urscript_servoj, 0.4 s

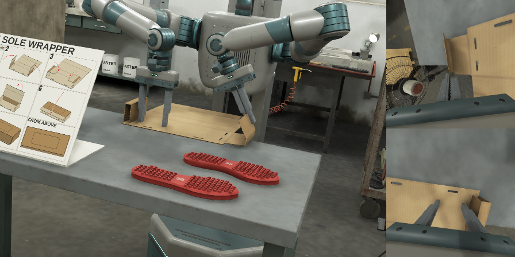R joints 105 25 -108 102 -79 76 69, 591 -92 835, 0 0 -100, 6 -100 0, 70. L joints 111 24 -113 117 -78 100 -90, 496 201 877, -3 51 -86, 5 -86 -51, 2. Torso joints 560. Base. Camera 2040 568 1278, -90 -33 -27, -37 92 12
servoj([1.8365, 0.4445, -1.8936, 1.7755, -1.3773, 1.3221, 1.2121]) # right
rq_move(116) # right
servoj([1.9442, 0.4137, -1.9667, 2.0338, -1.3578, 1.7531, -1.5667]) # left
rq_move(250) # left
set_torso([0.560])
set_base([0.000, 0.000, 0.0000])

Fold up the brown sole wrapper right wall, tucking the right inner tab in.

servoj([1.8279, 0.4461, -1.8990, 1.7761, -1.3838, 1.3163, 1.2105]) # right
servoj([1.9590, 0.3784, -2.0274, 2.0269, -1.3573, 1.7475, -1.5602]) # left
rq_move(255) # left
set_base([0.000, 0.000, 0.0003])
